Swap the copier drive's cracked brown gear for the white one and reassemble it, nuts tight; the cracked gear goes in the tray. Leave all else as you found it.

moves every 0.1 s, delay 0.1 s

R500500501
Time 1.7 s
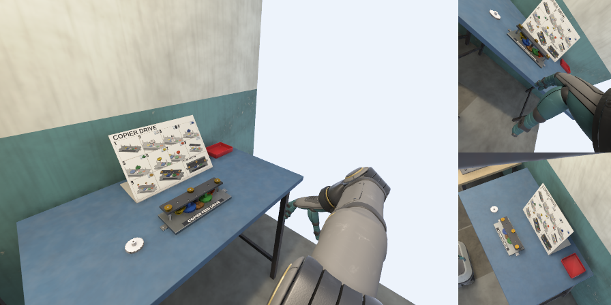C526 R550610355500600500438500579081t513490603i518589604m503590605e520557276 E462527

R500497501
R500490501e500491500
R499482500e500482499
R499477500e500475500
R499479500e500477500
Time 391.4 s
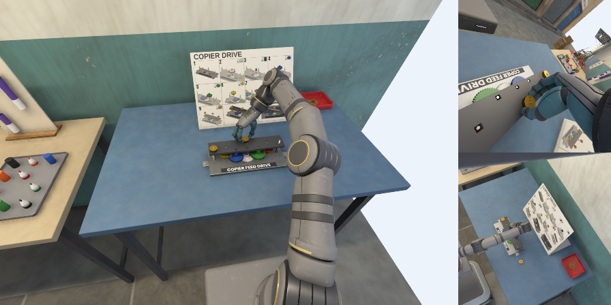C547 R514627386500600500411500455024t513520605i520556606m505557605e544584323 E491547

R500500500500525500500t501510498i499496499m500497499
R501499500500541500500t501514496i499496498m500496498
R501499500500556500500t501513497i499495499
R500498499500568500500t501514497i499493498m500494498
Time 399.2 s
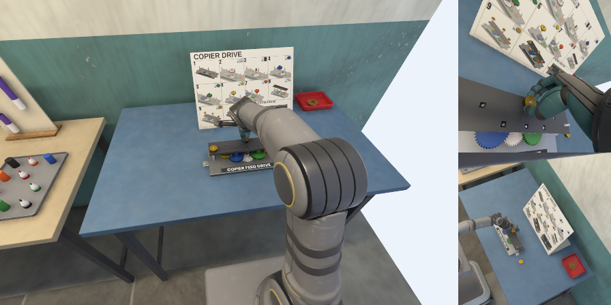C547 R514627386499600500537500593019t513524604i521554605m506556605e525554289 E491547

R500499500499543499500
R500499500499539499500
R500499500500535500500
R501499500500534500500t503523492i497488496
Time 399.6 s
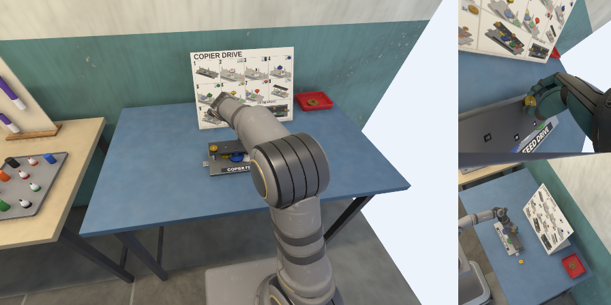C547 R514627386500600500577500563019t513524604i521554605m506556605e519558296 E491547

R501500499500533500500
R501500499500534500500
R500499499500533500500
R500499499499534500500
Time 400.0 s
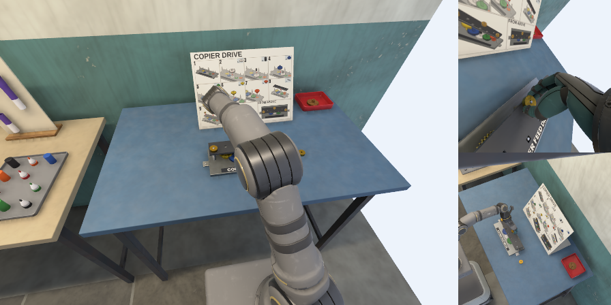C547 R514627386500600501594500534019t513524604i520554605m506556605e514564302 E491547

R500499499499533500500
R500500499499533500500
R501499499500527500500
R500499499500499500500t506523492
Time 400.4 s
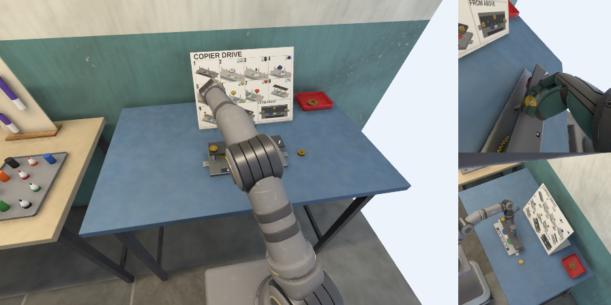C547 R514627386500600500600500492019t512524604i520554605m506556605e510572311 E491547

R500499499
hold
hold
hold
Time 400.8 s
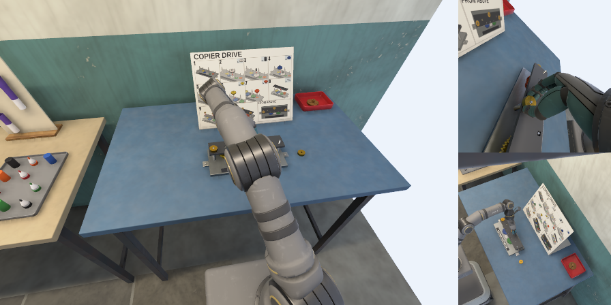C547 R514627387500600500600500492019t514524604i520554605m506556605e510573311 E491547

R500499499500497500500t504521492i498489496m499488495
R500499499500496500500t502510497i499495498m499495498
Rt500499500i500501500m500501500
hold
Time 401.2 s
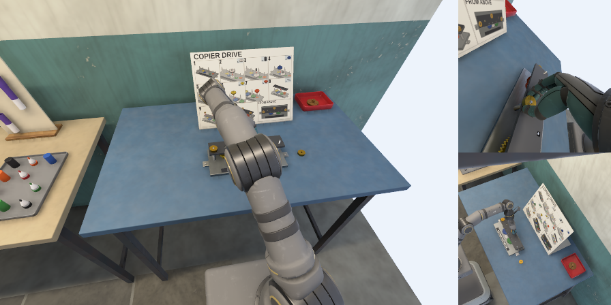C547 R514627386501600501600499494019t514524604i520555605m506556605e510572310 E491547

R501498500t500498500i500501500m500501500
R501496500500499501500t500498500i500501500m500502500
R502486500500497501500t500496500i500503500m500504500
R507476500500494500500t499491500i499510500m500509500
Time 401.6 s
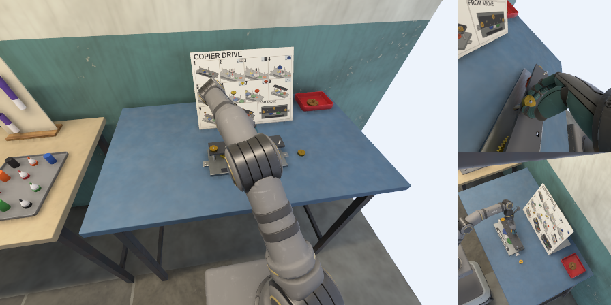C547 R514627386500600500600500496024t514521604i520557606m506558606e510571310 E491547

R526475500500485500500t499491500
R547482499500475500500t499494500i500507500
R565493498500465500500i500502500m499501500
R572501497500459500500
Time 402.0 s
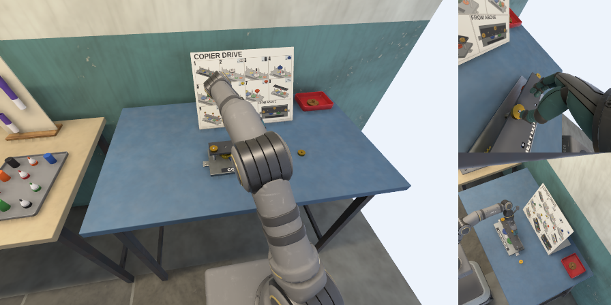C547 R520620386500600500600500509041t513513605i520566606m506567606e514566305 E491547

R573506496500455500500
R572508496500453500500
R572507497500452500500
R571508498500453500500
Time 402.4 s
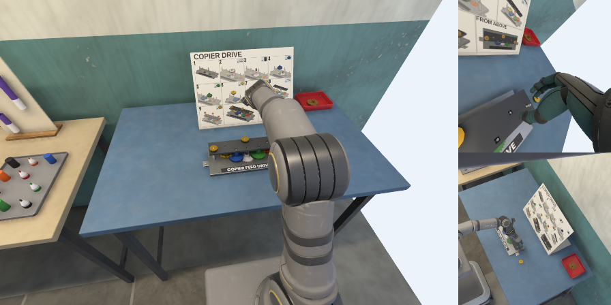C547 R544621385499600500583501555042t513512605i520567606m505567606e526555293 E491547

R563519498501456500500
R551532499502461499500
R534539500502470499500
R519536500501479499500
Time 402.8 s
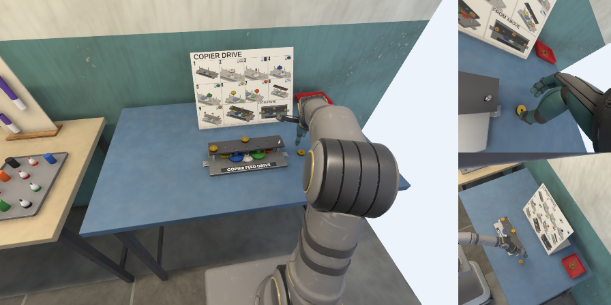C547 R564627385499600499546501589042t513512605i520567606m505567606e536553289 E491547

R507524500
R502512500
R500504500500498500500
hold
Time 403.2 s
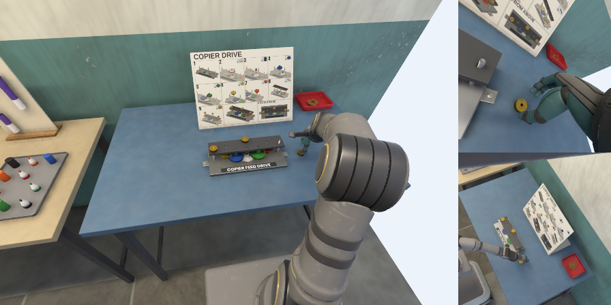C547 R569636384500600500529500596042t513512605i520567606m505566606e541555292 E491547

R500500500
hold
R499503500t500501500i500498500m500498500
R498509500t500508499i500496499m500496499
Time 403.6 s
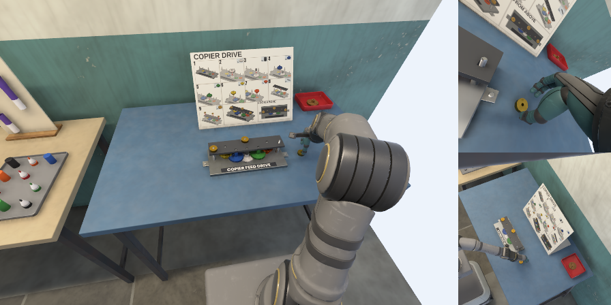C547 R569636384499600500528500596042t513512605i520567606m505566606e541555292 E491547

R498515499500500499500t500503500i500498500m500497500
R499516500t500504499i500497499m500497499
R500514500t501512498i500493499m500493498
R500509500t500503500i500498500m500498500
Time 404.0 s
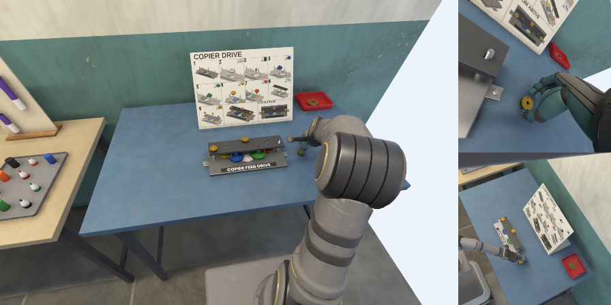C547 R569641384500600500528500596033t513517604i520563605m505562605e541555293 E491547

Rt501510498i500495499m500495499
Rt499494501i500502501m500503501
hold
Rt499492502i500503501
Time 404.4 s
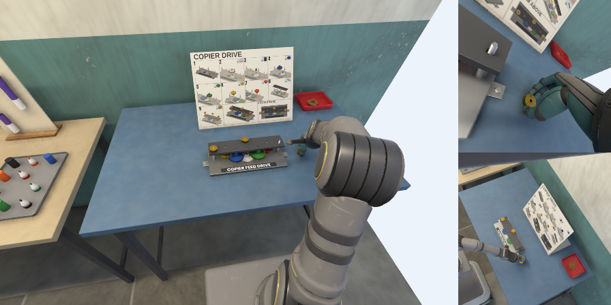C547 R568642384500600500528500596026t513521604i520560605m505560605e542556294 E491547

Rt500496501
Rt500499500
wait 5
Rt500505500i500494499m500495500
Ri500494500
Rt500505500i500494500
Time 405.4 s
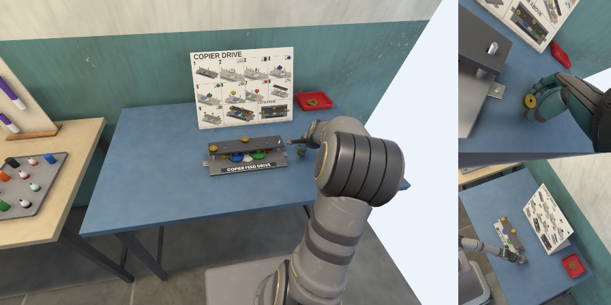C547 R568642384500600500528500596032t512517604i520561606m505561605e542556294 E491547

Rt500504500i500495500m500495500
Rt500504500
Rt501504499i500497499m500499499
R501501500t501511497i499495498m500497498
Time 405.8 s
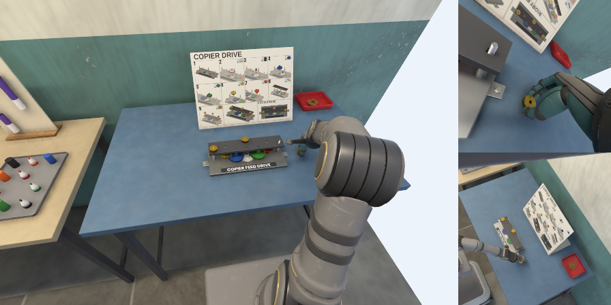C547 R568642384500600500528500596022t512521605i520556606m505555605e542556294 E491547

Rt501514496i499494498m500496498
R500495500t501512496
R500484501t501512497i499492498m500495499
R500471501500497501500
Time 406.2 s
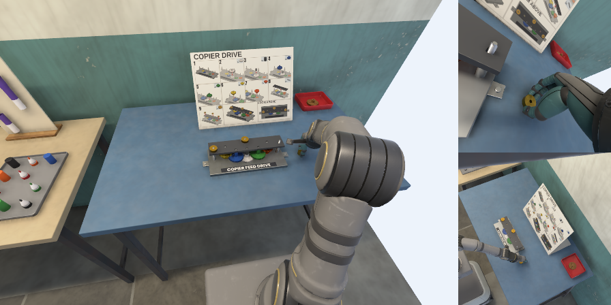C547 R569642384500600500528500596020t512523604i520556605m505556605e542556294 E491547

R500461501500493501500
R499461500500483500500
R496466500500472500500
R492473500500462500500t502513496i499492498m500495498
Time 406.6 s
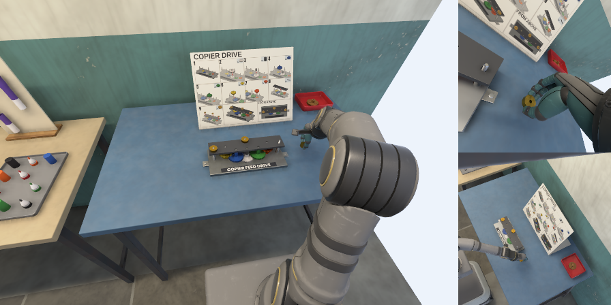C547 R568631384500600500518500598020t512523604i520556605m505555605e542554290 E491547

R489479501500456500500t502515496i499491498m500494498
R486484501501454500500t502517495i499490497m500493497
R484489501501454500500t502518495i498489497
R483493500500454501500
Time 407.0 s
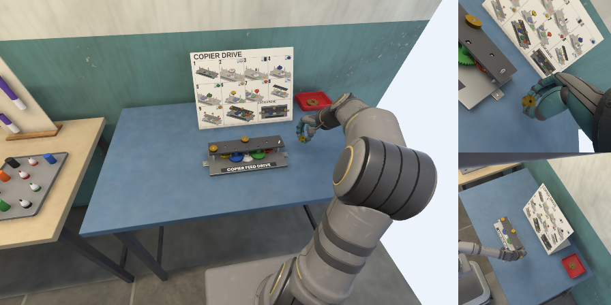C547 R565624384500600500470500595020t513523604i521555605m505555605e547555290 E491547

R483495500500454501500
R483497500500454500500
R483498500500454500500
R481499500500455500500t502512497i499492498m500496499
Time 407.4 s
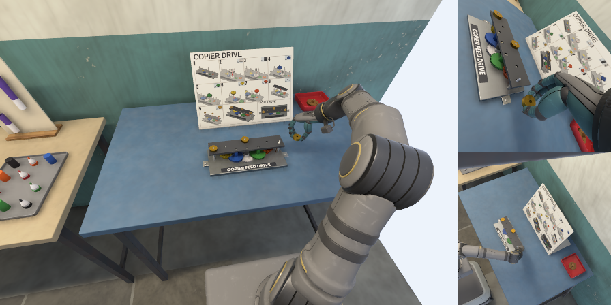C547 R559622384500600500426500568019t513523604i520555605m505555605e553559296 E491547

R481500500500455500500
R480500500500455500500
R479500500500455500500m500495498
R478501499499456500500
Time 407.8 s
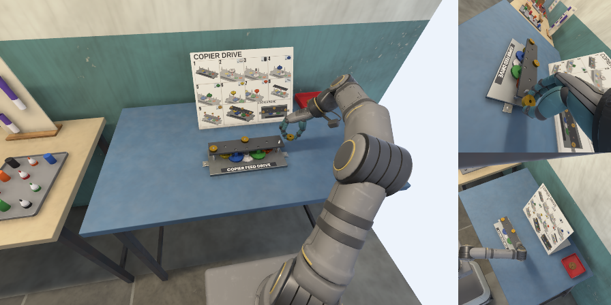C547 R553622384500600501402500522020t513523604i520556606m505555605e557567305 E491547

R477502499499460500500
R481502499499469500500
R488501500500481500500
hold
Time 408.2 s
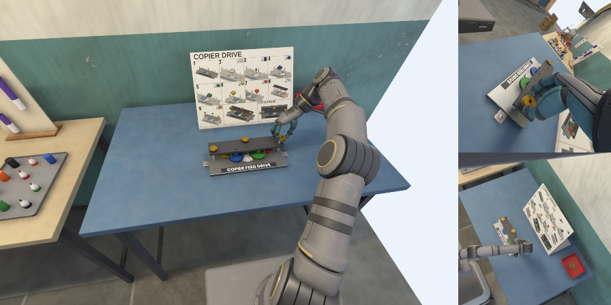C547 R546622384500600500402500479020t513523604i520556606m506555605e556577315 E491547

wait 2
R500500500
R500501501
R499502501
R499504501
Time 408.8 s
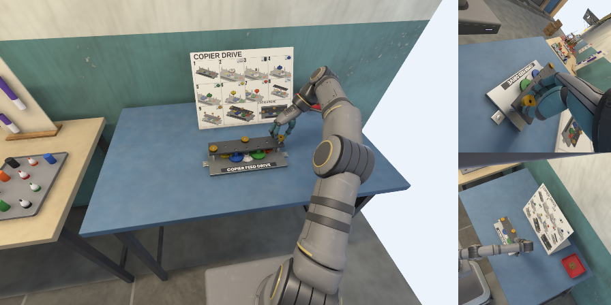C547 R545623384500600500403500475020t513523604i520556606m506555605e555578317 E491547

R500505501
R500506500
R501506500
R500506500
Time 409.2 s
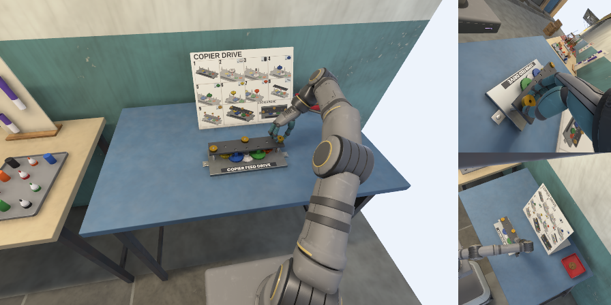C547 R545624384500600500403500475020t513523604i520556606m506555605e555579317 E491547

R500505500
R500504500
R500503500
Rt501514496
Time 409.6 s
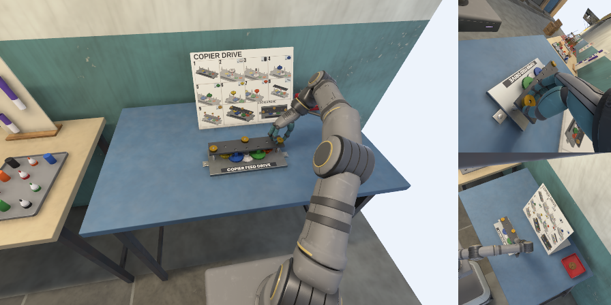C547 R545626384500600500403500475020t513523604i520555606m506555605e555579317 E491547

Rt501513497m500496499
Rt502514496
Rt502516495i498491497m500495498
Rt502517495i498490497m499494498
Rt502518494i498489497m499493497
R500501500500504500500
R500501499500512500500m500494498
R501501498500523500500
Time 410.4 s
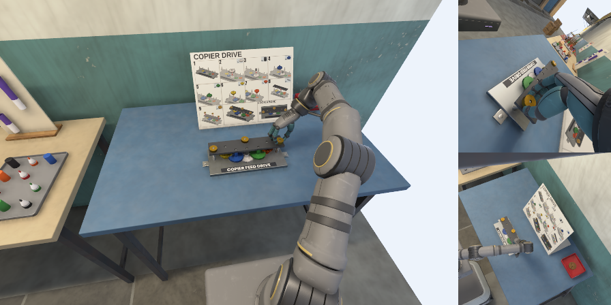C547 R545626384500600500403500476019t513523604i520555605m505554604e555579317 E491547

R501500498500535501500
R501500499500547500500
R500500499499558500500
R500500499499565500500
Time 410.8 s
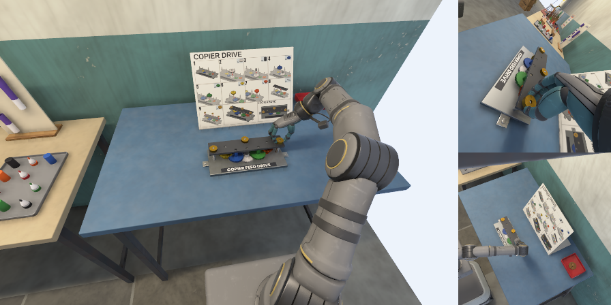C547 R545626384500600500401500516019t511523604i520555605m505555605e556570309 E491547

R499500499500570500500
R499500500500570500500
R499499501500570500500
R499500501500567500500t506518495
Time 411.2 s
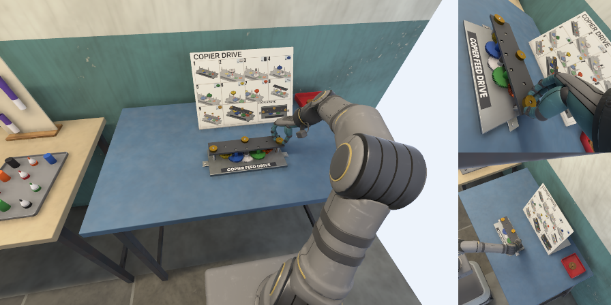C547 R545626384500600499440501580019t511523604i520555605m505555605e548557294 E491547

R500499501500562500500
R499499501501557500500e470493487
R499500501501554500500
R499500501501554500500e470500501
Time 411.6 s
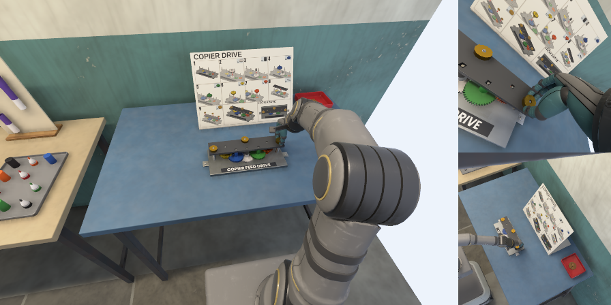C547 R545626384500600498506502600019t512523604i520555606m505554605e538552286 E491547

R499500500501555500500
R499500500500560499500
R499501500500566498500
R499501500500570498500
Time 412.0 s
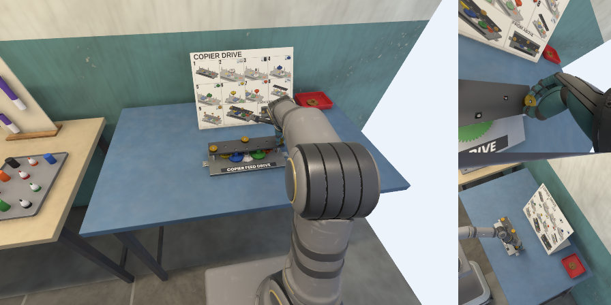C547 R545626384498600499564502577019t513523604i520555606m505555605e529553287 E491547

R499501501500571498500
R499501501500571499500
R500501501500571499500
R500501501500571499500
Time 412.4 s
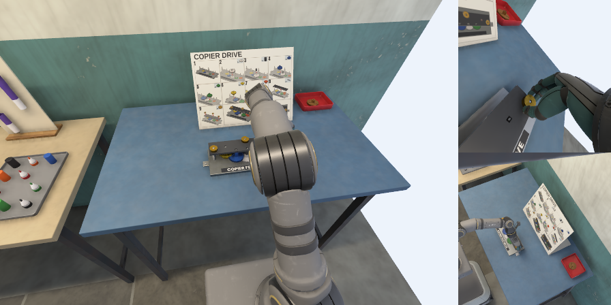C547 R545626384499600500600501508019t513523604i520555606m505554605e519560300 E491547

R500501500499566500500
R500501500499547500500
hold
hold
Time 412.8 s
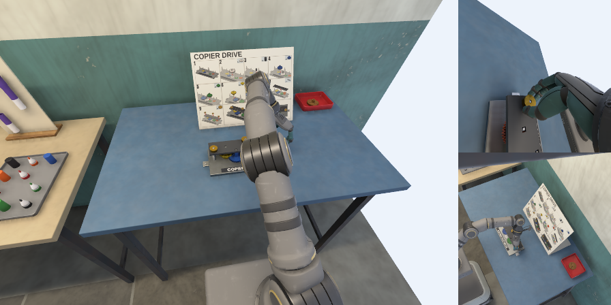C547 R545626384500600500583500444019t513523604i520555606m505554605e518576317 E491547

hold
hold
R501501500500497500500t502513496i499492497m500496498
R501501500500493500500t500504499i500498499m500499499
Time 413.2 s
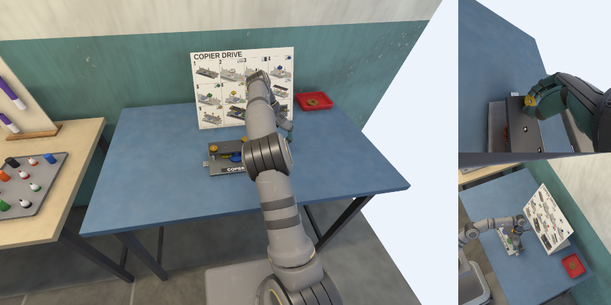C547 R545626384500600500581500441019t513523604i520555606m505554605e518578319 E491547

R501501500500483500500t500499500i500501500m500501500
R500500501500472500500t500499500i500502500m500502500
R500500501500455500500t500498500i500502500m500502500
R500499500500442500500t500498500i500502500m500503500
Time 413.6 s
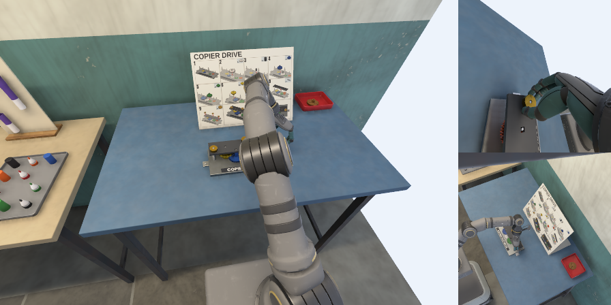C547 R545627384500600500591500459024t513521605i520557606m505556605e517574315 E491547

R500499499500432500500t500495500i500505500m500505500
R500499498500428500500t500497500m500505501
R501499499501427500500i500503500m500503501
R501499500501427501500
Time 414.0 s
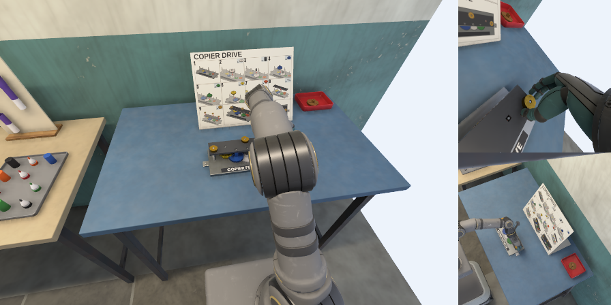C547 R545626384500600499595500532032t513517605i520562605m505561605e519560299 E491547

R501499501501432501500
R501499502500437500500
R501499503501443500500e528495487
R502499503501446500500
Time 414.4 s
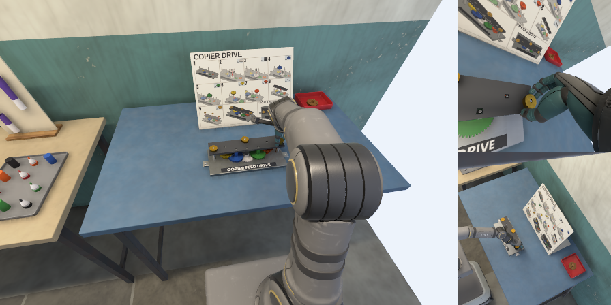C547 R545627384500600499545501589032t513517605i520562605m505562606e529552287 E491547

R502498503501448500500e529501501
R501499502501444501500
R500499501501439501500e536509516
R500500500501433502500
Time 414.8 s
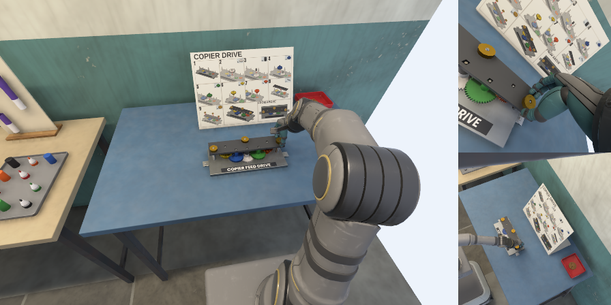C547 R545626384502600499485502599032t513517605i520562605m505562606e538552286 E491547

R500499500501429502500
R501499500500427503500
R501500501500426502500
R501501501499426502500
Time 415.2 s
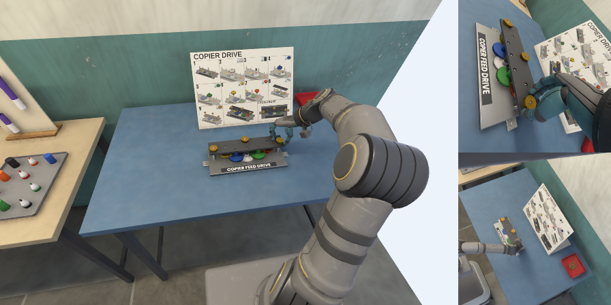C547 R545626384501600500419501558032t513517605i520562605m505562606e550558295 E491547

R500502500500426501500
R500502500499440501500
R501502499500462500500
hold
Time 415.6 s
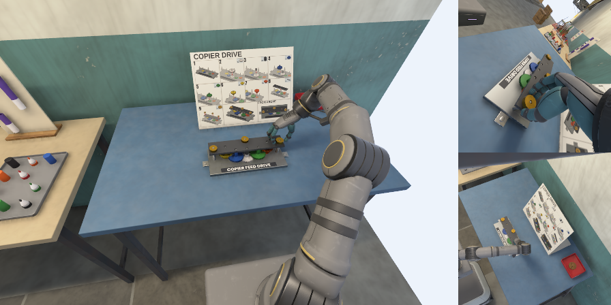C547 R545627384500600500401500484032t513517605i520562605m505562606e557574312 E491547

hold
hold
hold
R499499500499501500500t500504500i500496500m500497500
R499499500499503500500t500506500i500494500m500494500
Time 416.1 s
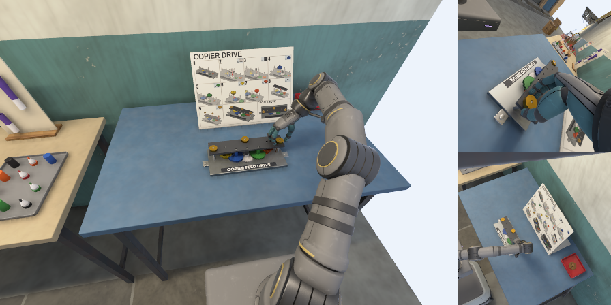C547 R545627384500600500403500476032t513517605i520562605m505562606e557578316 E491547

R499499500499506500500
R500499500500510500500t500502500i500494500m500494500
R500499500500517500500t500504499i499498499m500498499
R501499500500526500500t501511497i499496499m500497498
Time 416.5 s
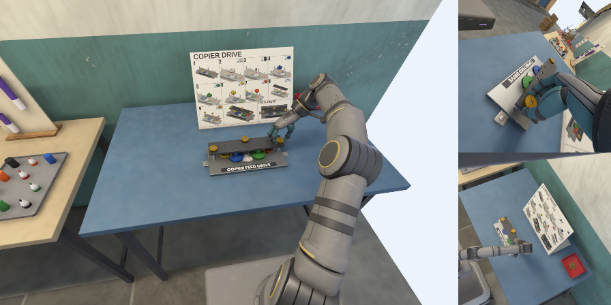C547 R545627384500600500401500483023t513520605i520556606m505556606e557577315 E491547

R501499500500542500500t502517495i499494498m500494497
R501499499500556500500t503517495
R499498499500567500500t503517495i499492497m500492497
R499498499500572500500t503518494i498491497
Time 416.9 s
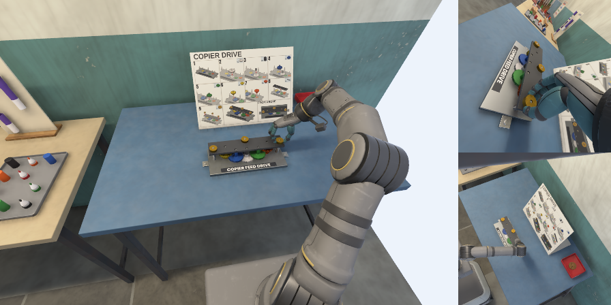C547 R545627384500600499405500531020t512523604i520556605m505555605e556567306 E491547

R498498501500573500500m500492497
R498498501500573499500
R499498502500567499500
R499498502501560499500
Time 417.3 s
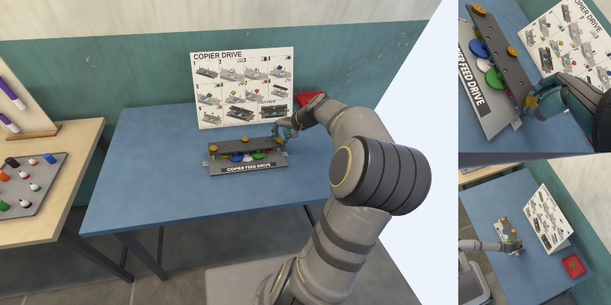C547 R545627384500600498458502591020t512523604i519555605m505555605e546555291 E491547

R499498502501554500500e469493488
R499498502501552500500
R499498501500552500500e471499501
R499498501500556499500
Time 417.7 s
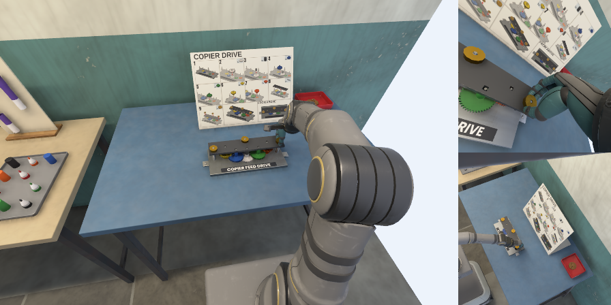C547 R545627384499600498520502598020t512523604i519555605m505555605e536552286 E491547

R499499500500562498500
R499499500500568497500
R499499501500572497500
R499499501500574497500
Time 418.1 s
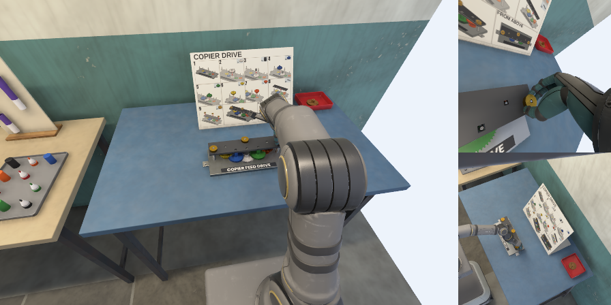C547 R545627384498600499578502562020t512523604i520556605m505555605e527554290 E491547

R500499501500574498500
R500499501499574498500
R500499500499574499500
R500499500499563499500
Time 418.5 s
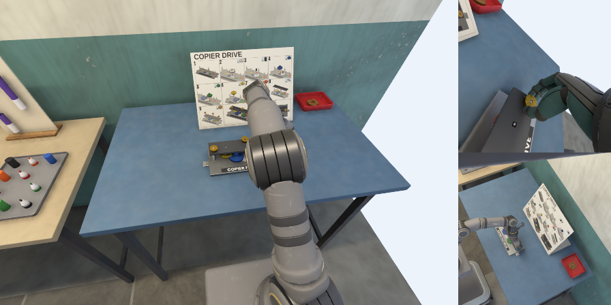C547 R545627384499600500599501483020t512523604i520555605m505555605e518564306 E491547

R500499500499541499500
hold
R500499499t504518495i499491498
hold
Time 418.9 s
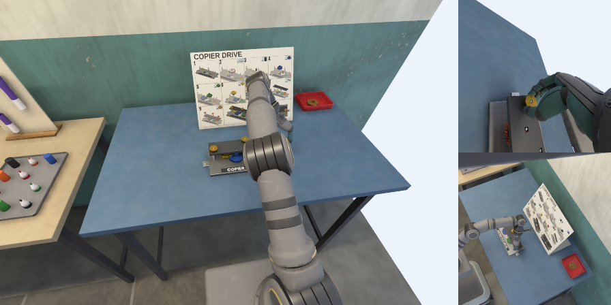C547 R545627384500600500581500441020t512523604i520556605m505555605e519577318 E491547

hold
R500499500500497500500t503515496i499492498m500494498
R501499500500493500500t501506498i500497499m500498499
R500499500500483500500t499500500i500501500m500501500
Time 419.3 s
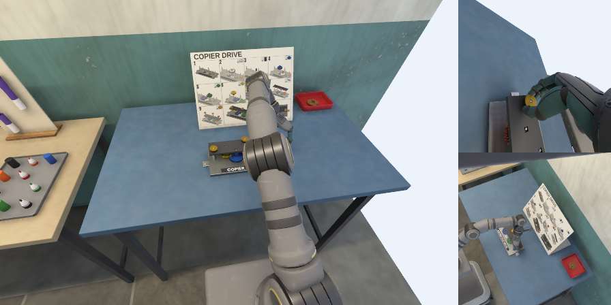C547 R545627384500600500581500442020t513523604i520556605m505555605e519578319 E491547

R500499500500472501500t499499500i500501500m500501500
R500499500500455500500t499498500i500502500m500502500
R500499500500441501500t500498500i500502500m500502500
R500499500500432500500t500496500i499504500m500504500
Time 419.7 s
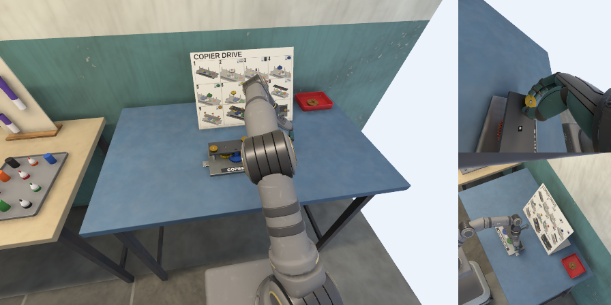C547 R545627384500600500596500473025t513520604i520558605m505557605e517571312 E491547

R500499499500428500500i500503500
R501499499500427500500
R501499500500428501500
R501499501501432501500m500501500
